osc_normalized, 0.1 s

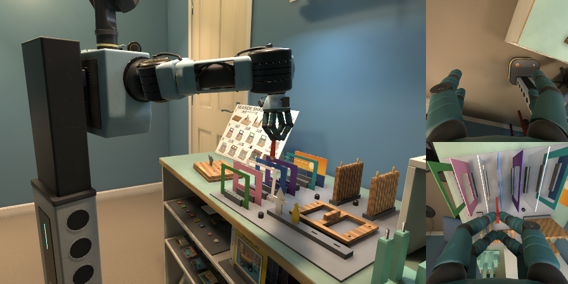R 430 -371 1035, -5 -14 -99, 95 -32 0, 0, tips 19 -7 131, 19 9 132, -19 5 130, -19 -6 130. L 385 421 1132, 0 0 -100, 0 -100 0, 112, tips 19 66 131, 19 -66 131, -19 -66 131, -19 66 131. Base. Camera -343 -822 1203, 70 68 -21, 69 -72 2

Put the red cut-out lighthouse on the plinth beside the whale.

[0.055, 0.139, -0.007, 0.004, 0.003, -0.012, 1.00, 0.000, 0.000, 0.000, 0.000, 0.000, 0.000, 0.000, 0.000, 0.000, 0.000, 0.000, 0.000, 0.000, 0.000, 0.000, 0.000, 0.000, 0.000, -1.00, 0.000, 0.000, 0.000, 0.000, 0.000, 0.000, 0.000, 0.000, 0.000, 0.000, 0.000, 0.000, 0.000, 0.000, 0.000]
